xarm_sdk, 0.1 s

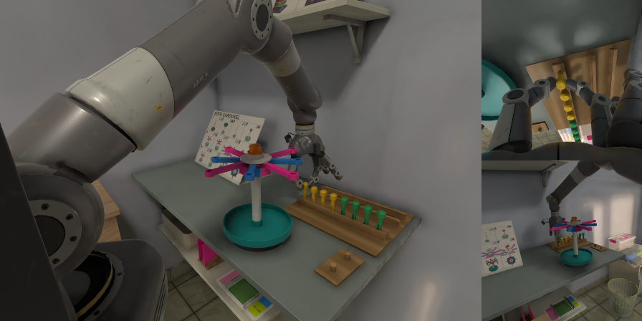R 565 -485 89, 2 -6 -100, 29 -96 6, 14, tips 0 -21 175, 30 114 165, 0 16 177, -30 114 166. Base. Camera -177 -198 444, 94 -9 -33, -11 -99 -4
arm.set_servo_cartesian([564.6, -484.6, 89.3, 176.3, 0.1, 16.9])
arm.set_gripper_position(76)
arm.move_thumb(0.0, -20.9, 174.9)
arm.move_index(30.3, 114.4, 165.1)
arm.move_middle(0.0, 16.1, 177.5)
arm.move_ring(-30.3, 114.3, 165.6)
base.move(0.0, 0.0, 0.0)

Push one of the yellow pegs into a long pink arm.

arm.set_servo_cartesian([565.2, -484.2, 104.4, 176.3, 0.1, 16.9])
arm.set_gripper_position(0)
arm.move_thumb(0.0, 4.2, 163.5)
arm.move_index(30.3, 106.4, 170.1)
arm.move_middle(0.0, -22.1, 155.7)
arm.move_ring(-30.3, 106.4, 171.0)
base.move(-0.1, 0.0, 0.0)
